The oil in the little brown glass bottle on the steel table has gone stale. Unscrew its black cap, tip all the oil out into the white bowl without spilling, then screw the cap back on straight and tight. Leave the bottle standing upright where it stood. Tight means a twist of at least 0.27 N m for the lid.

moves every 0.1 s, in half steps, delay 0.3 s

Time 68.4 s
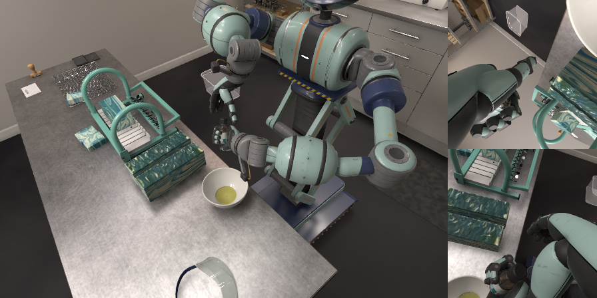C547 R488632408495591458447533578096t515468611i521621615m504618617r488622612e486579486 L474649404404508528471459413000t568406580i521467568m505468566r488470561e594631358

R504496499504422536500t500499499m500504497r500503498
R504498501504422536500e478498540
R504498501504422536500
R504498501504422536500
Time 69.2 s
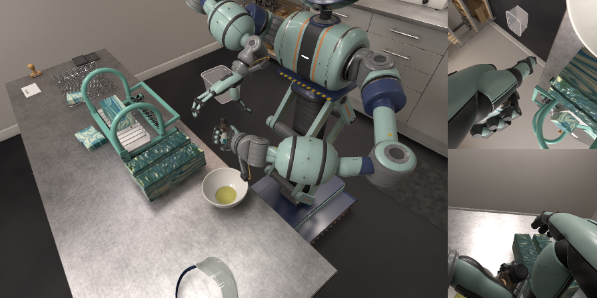C547 R489631407494591458406481471096t515464606i521629607m504630608r488631605e479573504 L474649404404508528471459413000t568406580i521467568m505468566r488470561e594631358

R502526498516454507500
R497548495524480486500
R495558489523492483500
R498560484520496487500e497528458
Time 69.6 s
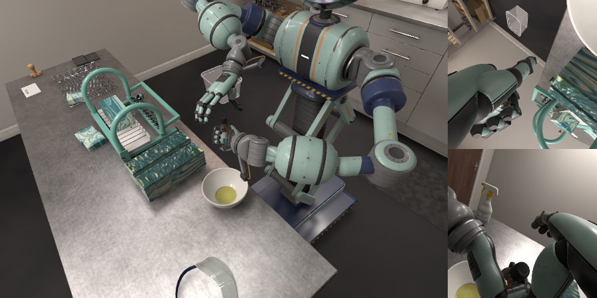C547 R490633407496592462441467427096t515464606i521629607m504630608r488631605e473576516 L474649405404509528471459414000t568406580i521467568m505468566r488470561e594631358

R499546486511498493500e498526462
R502532489e493528471
R502528491e494528473
R500528490
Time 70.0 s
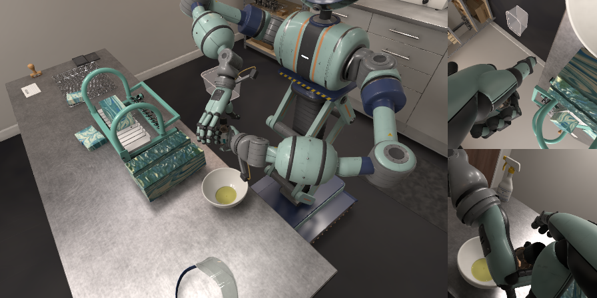C547 R489646405508597477443485419096t515464606i521629607m504630608r488631605e472580513 L474649404404509528471459413000t568406580i521467568m505468566r488470561e594631358

R499526486
R498530484 Li501498498m500498498r501498499
R499534486502502498500 Li501498497m500498497
R500536490
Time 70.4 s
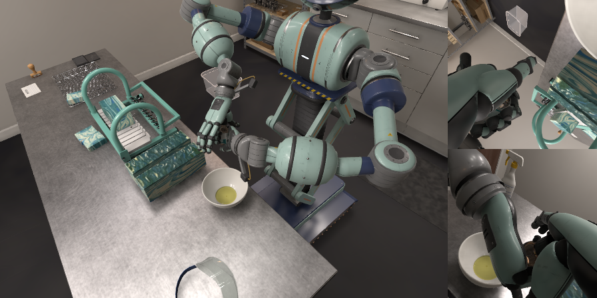C547 R488652402508597477444485419096t515463606i521629607m504630608r488631605e472583509 L474650404404509528471459413000t568406580i521467568m505468566r488470561e594631358

R501532494t499500500 Lm500498496
Li500498493m500497493r499497495
Li500496491m500495489r499497492
hold
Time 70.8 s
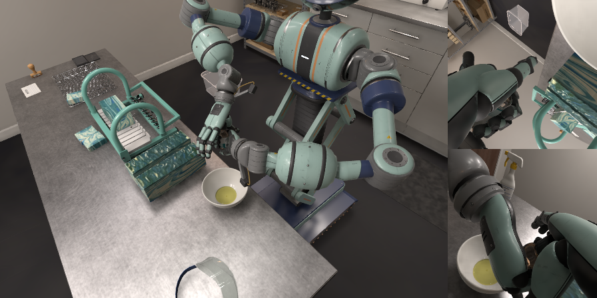C547 R488654399508596474443483420096t516463606i521629607m504630608r488631605e471586506 L474652403405507529471460413000t569407580i522466569m505468568r489470563e594634358

R500528500
R499538496 L506476517492496494500
R498548490t500501500 L505476515r500497493
R497552488 L506472517492496494500
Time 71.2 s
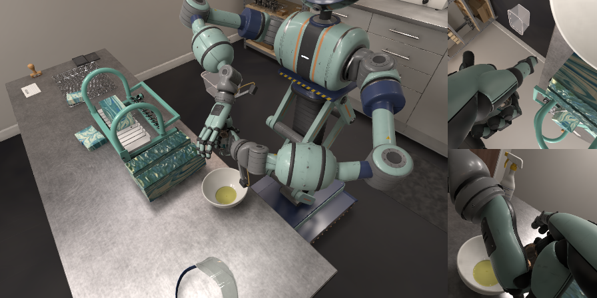C547 R488654399507596474443482420096t515463606i521629607m504630608r488631605e471586506 L473652403405506530470461413000t569407580i522466568m506468567r489471561e594635358

R498554490
R499552496510510492500t499501501
R500550500511520485500
R502548500510528481500
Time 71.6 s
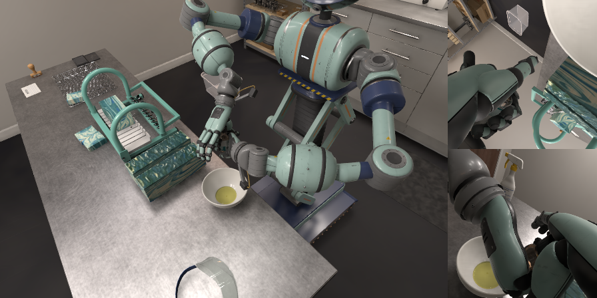C547 R488656397506596472443481420096t516463605i521629607m504630608r488631605e471589504 L474654401405506530471460413000t570407580i522466568m506468567r489471561e595636358

R502548500510532479500 L506460525492496492500
R502548500509532477500
R502548500509532475500 L506458525492496494500
R502546500509532475500
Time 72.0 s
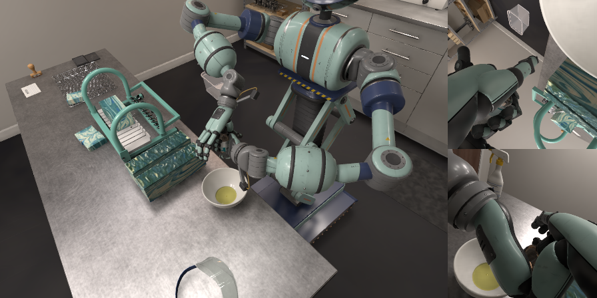C547 R488656397508595469430484430096t514464606i521629607m504630608r488631605e471589503 L474654401405505530470461413000t571408580i522466568m506468567r489471561e595636359

R502546500509530477500t503500501 L505458523494494491500
R502546498510526479500 L505458523
R502546498508522482500t504500500 L505458523494492493500
Rt505500500 Lm499495491
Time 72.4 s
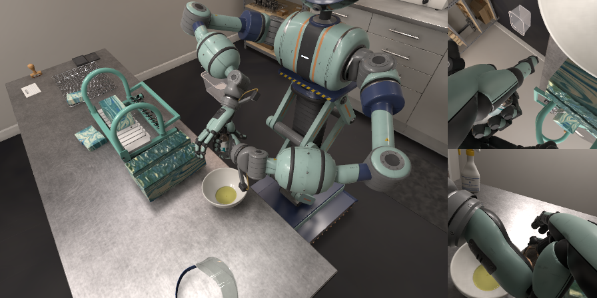C547 R488656397512593466415492448096t512464606i521629607m504630608r488631605e472590500 L474654402405504532469461413000t571408580i522466568m506468567r489470562e594637359

hold
Rt505500500 Lm499495491
Rt505500500
R502542498t504500500i500499501m500499501r500498502
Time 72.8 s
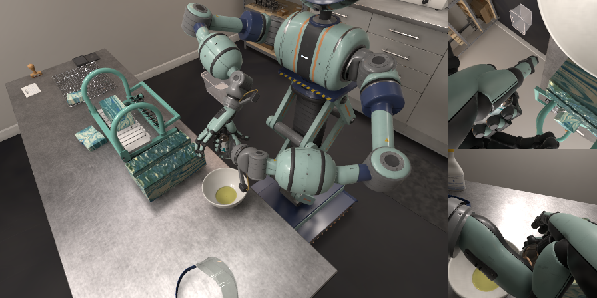C547 R489657397513592464409496458096t513464606i521629607m504630608r488631605e473590498 L474654402405503532469462413000t571408580i523466568m506469565r490470563e594638359

R503530503t502500500i500495504m500495504r500494505e498522484 L505458523494492491500
R505514511t501500501i500492507m500492507r500491507e498510492 L505458523496494493500
R506500517i500490508m500490508r500490508
R507492521i500489508m500489508r500489508 L505470515496492493500m500495491
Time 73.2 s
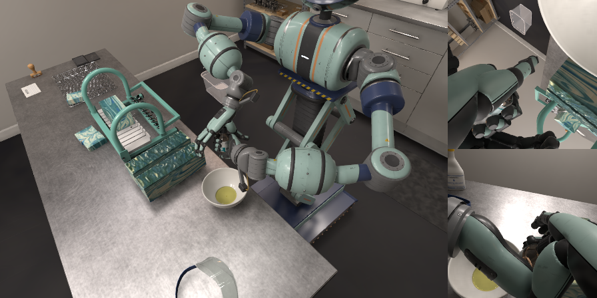C547 R489656397513592464409497458096t514463606i521629608m504630609r488630606e473590498 L474653402405503532469461413000t571408580i523466568m506469565r489470563e594638359

R507480523i500489508m500489508r500489507 L506476509499494494500
R508468525i500489507m500489507r500489507 L505484503501496496500
R508456525500500498500i500489506m500489505r500489505 L504492499
R506444525497498505500i500489504m500489503r500489503
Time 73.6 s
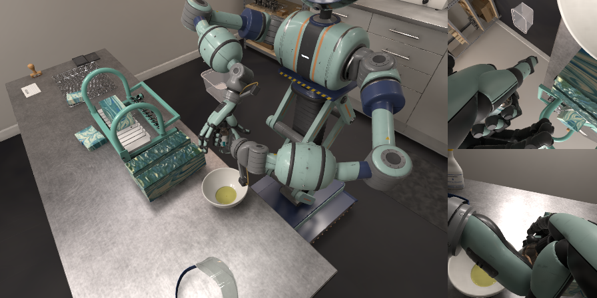C547 R490651401515593467409500458096t515463607i521615619m504616620r488615617e473586501 L474649405405503532469462412000t569407580i522466568m505469563r489470561e594635359

R503446522495492515500i500489502m500489501r500489501 Li500497492m500495494
R502450518492486526500i500491501m500490501r500489500 Lr500498495
R501454514490486529500i500491500m500490500r500489500
R498458511490486529500i500491500m500489500r500489500
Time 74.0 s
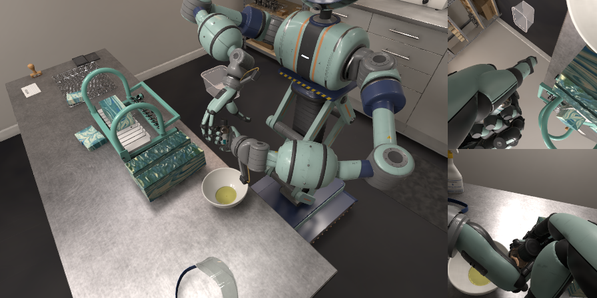C547 R490642405513593466410497457096t515463607i521602625m504603625r488603622e473582506 L474648404405505530470463412000t569407580i522466568m505470562r488470560e595634358

R498468509493488522500i500490500m500489500r500490500
R499478506495492513500t500501500i500501500m500501500r500497500
Rt500506504i500499500m500501500r500498500
R502496502t500501501i500499500m500498500
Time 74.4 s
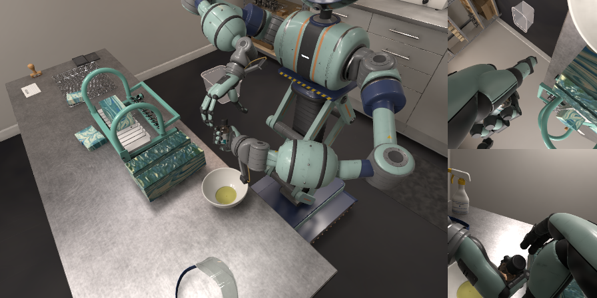C547 R489633408497592460418475449096t515463607i521590625m504590625r488588622e474577511 L474648404405505530470463412000t569407580i522466568m505470562r488470560e595634358

Rt500503503i500496500r500497500
Rt500505505i500496500m500495500
Rt500509507i500496500m500496500
Rt500509506i500497500
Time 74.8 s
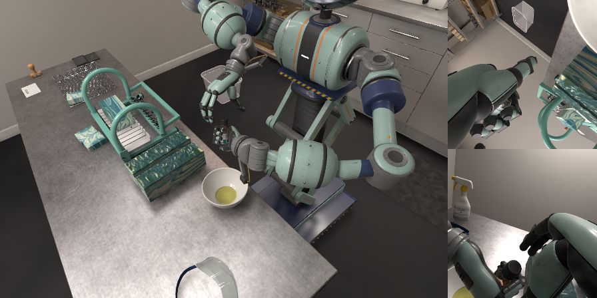C547 R489631408495591458420471447096t515466609i521587626m504586626r488585622e474576513 L474648404405505530470463412000t569407580i522466568m505470562r488470560e595634358

Rt502501502i500496500m500497500r500498500
Rt505505504
Rt501513507m500498500
Rt495512505
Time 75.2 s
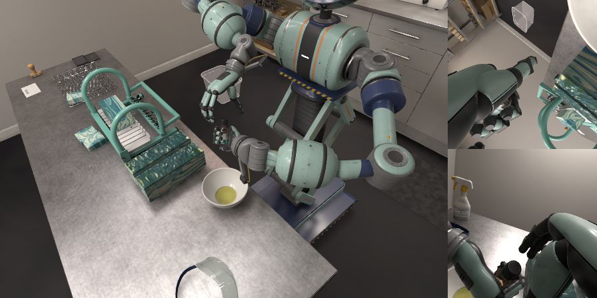C547 R489631408495591458420471447092t515476617i521583626m504583626r488583622e474576513 L474648404405505530470463412000t569407580i522466568m505470562r488470560e595634358

Rt495516504
Rt498513503
Rt500513502
Rt501513501
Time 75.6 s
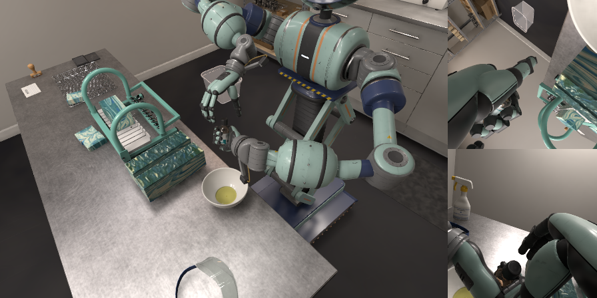C547 R489631408495591458420471447079t515486622i521581626m504580626r488581622e474576513 L474648404405505530470463412000t569407580i522466568m505470562r488470560e595634358

Rt501511500
Rt502510500
Rt501508500
hold
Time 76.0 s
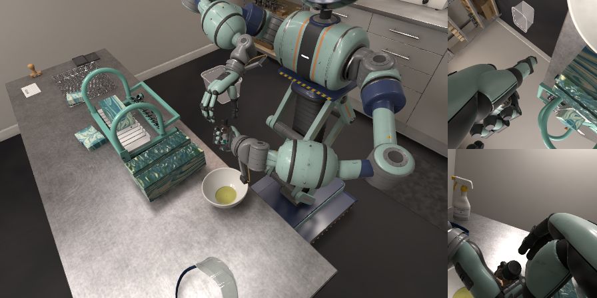C547 R489631408495591458420471447062t514503625i521581626m504580626r488581622e474576513 L474648404405505530470463412000t569407580i522466568m505470562r488470560e595634358

hold
R508500498490498500500t499500500i500498500m500497500r499498500
R511502493481498498500t499503500i500495500m500495500r499495500e485526497
R509502494483498496500t499504500i500495500m500495500r500495500
